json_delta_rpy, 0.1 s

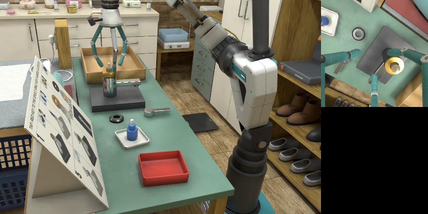R 567 -125 187, 0 1 -100, 16 -99 -1, 64, tips 0 -38 200, 33 19 200, -33 19 199. Base. Camera 597 908 585, -18 -86 -48, -98 18 5

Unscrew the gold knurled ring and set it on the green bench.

{"arm": {"position": {"x": 1.6, "y": -16.0, "z": -5.5}, "rotation": {"roll": 0.1, "pitch": 0.1, "yaw": -0.7}, "grip": 0.37}}
